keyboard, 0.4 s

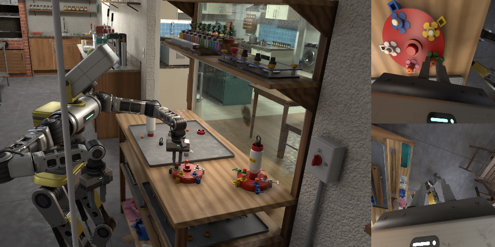R -290 695 1008, 0 100 0, -63 0 -78, 37. L -6 733 1414, -1 100 0, -100 -1 -8, 16. Base. Camera 796, 2 35 94, 100 -5 0

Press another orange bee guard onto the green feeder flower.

L> f19 x8
